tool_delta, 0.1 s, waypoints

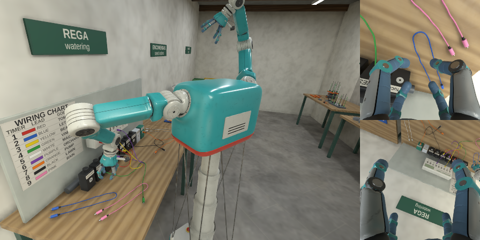R 172 -99 1195, -57 77 29, -60 -15 -78, 126, tips 0 -73 123, 72 0 123, 0 72 123, -72 0 123. L -353 629 773, -18 98 -2, 78 13 -61, 49, tips 0 31 123, 32 0 123, 0 -31 123, -31 0 123. Base. Camera 777, 2 36 93, 100 -5 0

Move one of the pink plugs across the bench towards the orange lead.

R500500499500501500500 L463530549495492460501t500500500i500500500m500500500r500500500 B500500500
